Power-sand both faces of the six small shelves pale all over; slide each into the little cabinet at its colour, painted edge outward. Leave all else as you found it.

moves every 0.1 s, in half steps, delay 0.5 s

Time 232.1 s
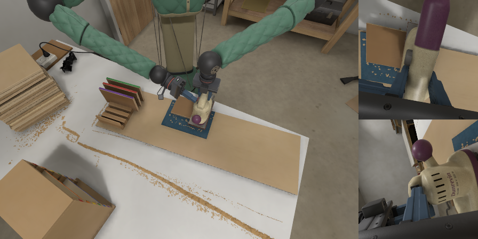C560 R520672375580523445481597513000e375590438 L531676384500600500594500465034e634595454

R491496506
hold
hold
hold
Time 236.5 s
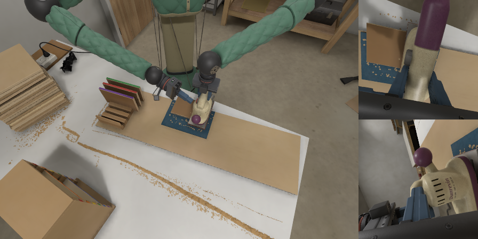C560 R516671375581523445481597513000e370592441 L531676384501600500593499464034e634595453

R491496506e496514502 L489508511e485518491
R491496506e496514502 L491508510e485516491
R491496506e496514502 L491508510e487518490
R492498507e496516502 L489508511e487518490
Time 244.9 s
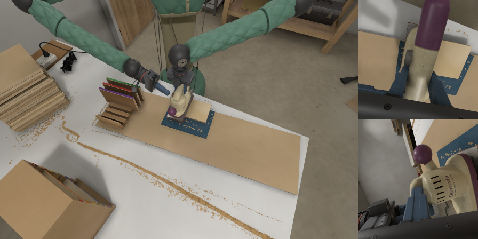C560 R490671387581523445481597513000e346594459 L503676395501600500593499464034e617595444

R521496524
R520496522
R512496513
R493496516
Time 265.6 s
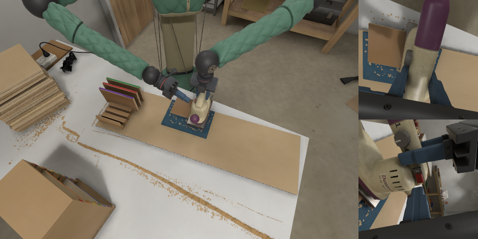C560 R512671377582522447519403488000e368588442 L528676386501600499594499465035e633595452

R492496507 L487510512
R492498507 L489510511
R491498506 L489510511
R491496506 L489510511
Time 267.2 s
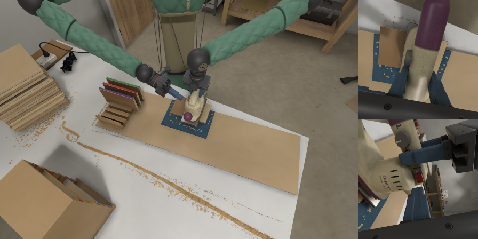C560 R504671380582522447519403488000e360589448 L520676388501600499594499465034e628595450

R494494507e490528506 L492510507e485512491
R492500507e491524506 L492508507e489516494
R493496505e494516502 L491508510e487518490
R492496507e496514502 L489508511e487518490
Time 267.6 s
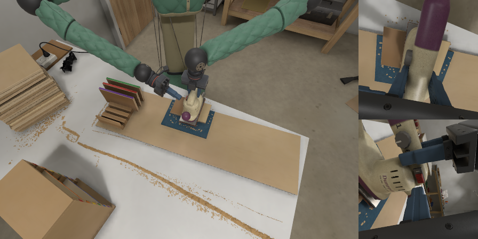C560 R502671381581522446519403488000e358591450 L519676389501600499594499465034e627595449

R492496507e496514502 L489510511e487518490
R491496506e497514503 L491510510e485516495
R491498506e496514502 L493510509e486516493
R494498507 L492510507e484518492
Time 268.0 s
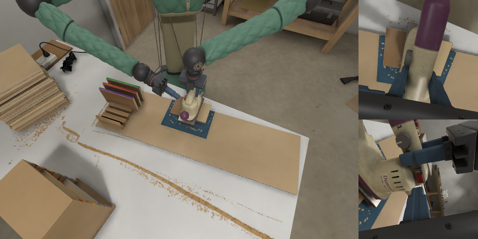C560 R500671381582522447519403488000e355593452 L517676390501600499594499465035e626595448

R495500509 L493510509e486518493
R493494505 L491508510e484516492
R492496507 L489510511e484514492
R492496507 L490508508e484518492
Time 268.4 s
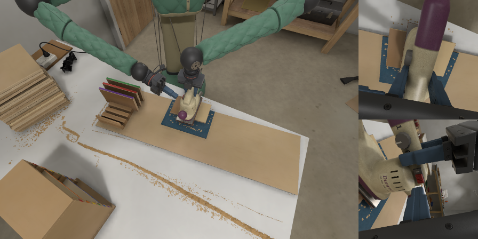C560 R498671382582522447519402488000e353593454 L515676391501600499594499465034e624595448

R492496507 L490508508e486514493
R492498507 L489510511
R493494505 L491510510
R494496507 L491508510
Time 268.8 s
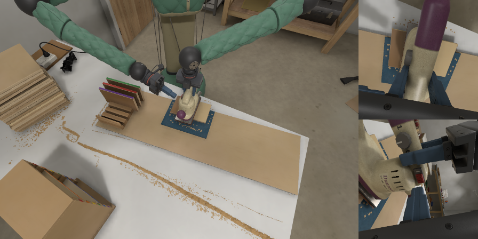C560 R496672383582522447519403488000e351594455 L513677391501600499594499465034e623595447

R494498507 L491510510
R492498507 L491510510
R491496506 L491508510
R493496505 L489510511
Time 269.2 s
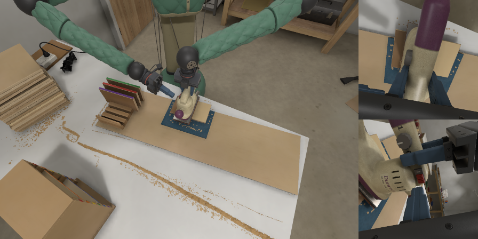C560 R494671384582522447519403488000e349594457 L511676392501600499594499465034e622594446

R494498507 L490510508
R494498507 L491508510
R492498507 L489510511
R492496507 L491510510
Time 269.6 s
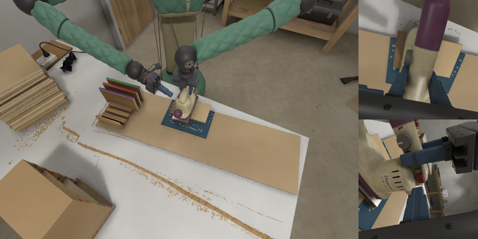C560 R492671385582522447519403488000e347595459 L509676392501600499594499465034e620595446

R492496507 L489508511
R494496507 L489508511
R494496507 L489510511
R494496507 L491510510
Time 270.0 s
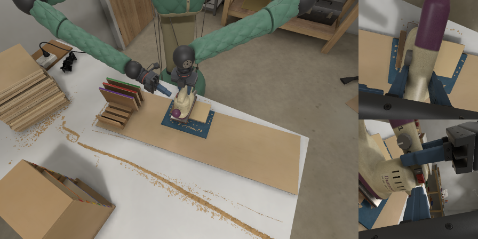C560 R490671386582522447519403488000e345595460 L507677393501600499594499465034e619595445

R496498506 L491508510
R500498504 L491510510
R502496504 L494510507
hold
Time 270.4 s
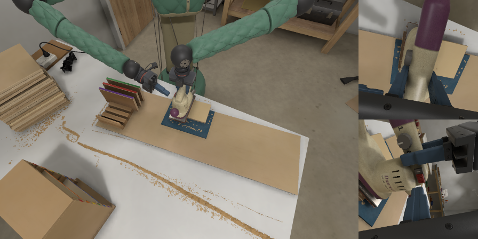C560 R488671387582522447519403488000e343596462 L505676394501600499594499465034e618595444

hold
hold
hold
hold
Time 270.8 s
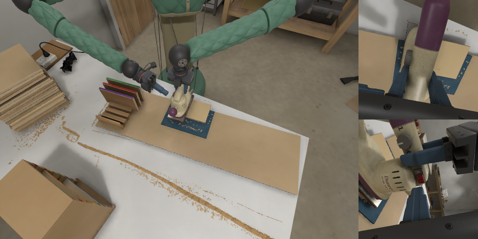C560 R487671387582522447519403488000e342596463 L503676395501600499594499465034e617595444

hold
hold
hold
hold
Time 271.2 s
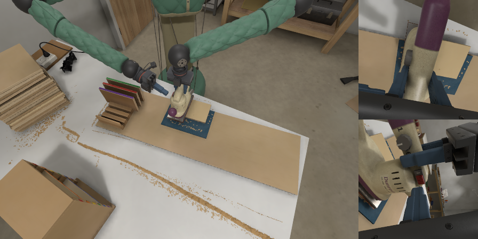C560 R487671387582522447519403488000e342596463 L503676395501600499594499465034e616595444

hold
hold
hold
hold
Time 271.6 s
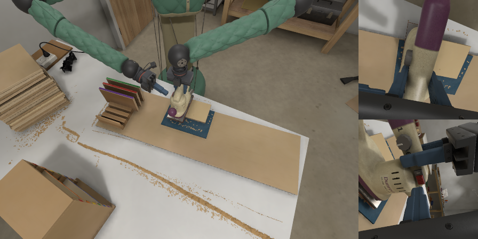C560 R487671387582522447519403488000e342596463 L503676395501600499594499465034e616595444

hold
hold
hold
hold
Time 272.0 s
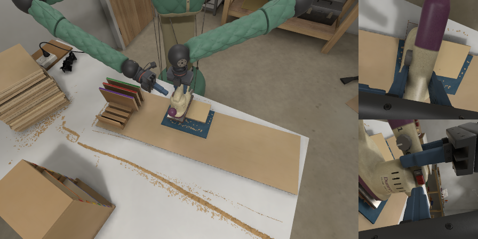C560 R487671387582522447519403488000e342596463 L503676395501600499594499465034e616595444

hold
hold
hold
hold
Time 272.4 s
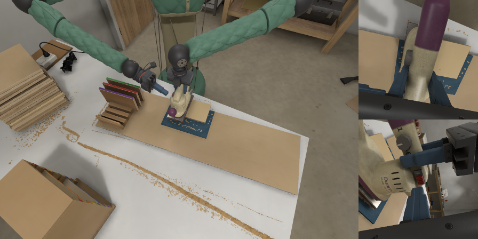C560 R487671387582522447519403488000e342596463 L503676395501600499594499465034e616595444

hold
R507496501
R514496498
R520498496e521506478
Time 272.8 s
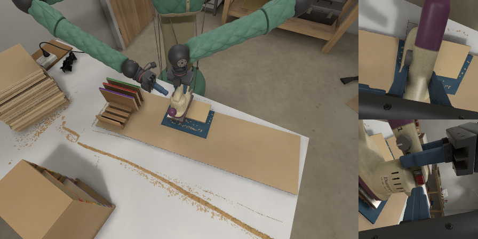C560 R487671387582522447519403488000e342596463 L503676395501600499594499465034e616595444

R524498495e526504474
R526496494e528504474
R524496495e525508477
R516496498e518508482
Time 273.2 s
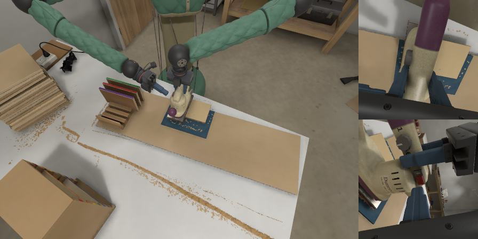C560 R488671387582522447519403488000e343596462 L503676395501600499594499465034e617595444

R512496502e514510486
R514496514e511508489
R518496523
R517496521
